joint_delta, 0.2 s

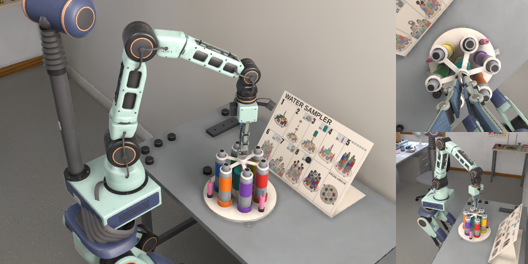R joints 25 8 -2 111 0 61 7, 396 -182 242, 1 0 -100, -55 -83 0, 8. Torso joints 293. Base. Camera -561 -1100 1264, 51 62 -59, 77 -64 0

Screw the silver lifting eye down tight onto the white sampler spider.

R477501478499502501750492 B500500500
